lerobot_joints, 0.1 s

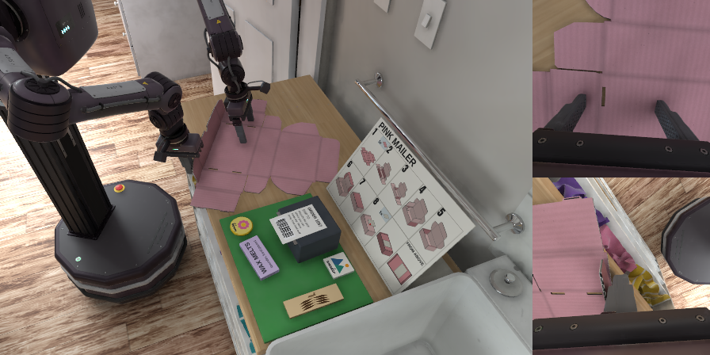R joints 87 39 -113 107 -59 -15 64, 442 -137 32, 14 7 -99, -99 0 -14, 0. L joints 90 15 -122 77 -54 -3 -26, 554 80 16, 18 0 -98, 0 -100 0, 96. Torso joints 750. Base. Camera 810 -889 885, -13 66 -74, 98 20 0
{"right_j1.pos": 86.8, "right_j2.pos": 39.4, "right_j3.pos": -113.4, "right_j4.pos": 106.7, "right_j5.pos": -59.1, "right_j6.pos": -14.9, "right_j7.pos": 63.8, "right_grip.pos": 0, "left_j1.pos": 89.9, "left_j2.pos": 14.8, "left_j3.pos": -121.6, "left_j4.pos": 76.8, "left_j5.pos": -54.4, "left_j6.pos": -2.5, "left_j7.pos": -25.7, "left_grip.pos": 87, "t1.pos": 749.6, "forward.pos": 0.0, "left.pos": 0.0, "turn_left.pos": 0.0}

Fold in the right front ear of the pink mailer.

{"right_j1.pos": 87.0, "right_j2.pos": 41.2, "right_j3.pos": -113.7, "right_j4.pos": 102.3, "right_j5.pos": -55.6, "right_j6.pos": -10.1, "right_j7.pos": 58.1, "right_grip.pos": 0, "left_j1.pos": 88.2, "left_j2.pos": 13.9, "left_j3.pos": -122.7, "left_j4.pos": 75.0, "left_j5.pos": -53.2, "left_j6.pos": -2.7, "left_j7.pos": -26.9, "left_grip.pos": 87, "t1.pos": 750.5, "forward.pos": 0.0, "left.pos": 0.1, "turn_left.pos": 0.0}
